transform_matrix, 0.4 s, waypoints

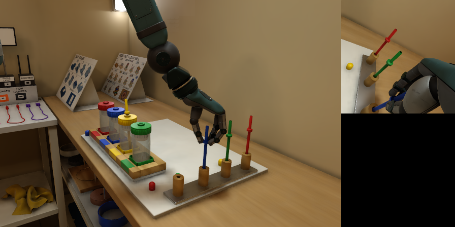R 569 -319 154, 0 0 -100, 83 -55 0, 8, tips 15 33 124, 22 56 125, 4 57 125. Base. Camera 137 -797 418, 53 80 -30, 84 -55 2
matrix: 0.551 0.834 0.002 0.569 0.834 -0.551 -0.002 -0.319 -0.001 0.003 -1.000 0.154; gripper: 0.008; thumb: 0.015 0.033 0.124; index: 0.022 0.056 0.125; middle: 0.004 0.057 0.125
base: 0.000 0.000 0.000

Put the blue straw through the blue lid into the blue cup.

matrix: 0.548 0.837 0.002 0.569 0.837 -0.548 -0.003 -0.315 -0.001 0.003 -1.000 0.209; gripper: 0.000; thumb: 0.016 0.045 0.121; index: 0.020 0.048 0.123; middle: 0.004 0.053 0.123
